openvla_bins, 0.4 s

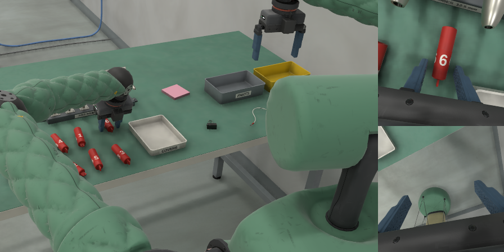R 237 -198 1355, -8 84 54, 94 -11 31, 110. L -258 -1 1605, -24 62 75, 87 -21 45, 46. Camera 911, 8 -84 -54

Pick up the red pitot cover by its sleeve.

128 128 128 128 128 128 255 128 128 128 128 128 128 0
